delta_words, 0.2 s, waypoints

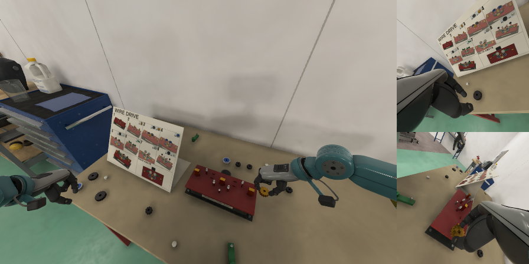R 233 463 268, 0 100 0, -87 0 49, 14, tips 16 26 124, 16 66 125, 7 45 63. L -409 438 236, 1 100 0, 11 0 -99, 9, tips 15 -29 125, 16 -64 126, 6 -43 74. Base. Camera 601, 0 61 79, 100 0 0

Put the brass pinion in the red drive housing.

R left 54 down 2 away 12 tipaway 1 ccw 7 close 14t501519495i502481494m500500500 L right 0 tipaway 0 open 1t500501500i499501500m500500500 B500500500
